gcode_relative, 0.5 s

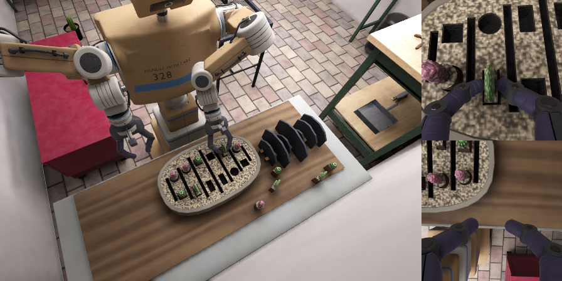R 367 -249 222, 24 0 -97, 0 -100 0, 31, tips 0 -24 146, 0 24 147. L 432 32 88, 56 1 -83, 0 -100 -1, 12, tips 0 14 146, 0 -15 147. Base. Camera 725 -198 872, -40 23 -89, 46 89 3

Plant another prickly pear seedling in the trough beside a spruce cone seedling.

T1 G91 G1 X0.0 Y0.0 Z0.0 A0.0 B0.0 C0.0 S31.0
T2 G91 G1 X0.2 Y-0.3 Z1.0 A0.0 B0.0 C0.0 S38.5
T2 M100 (thumb) 0.0 20.8 0.7
T2 M100 (index) 0.0 -19.6 1.0
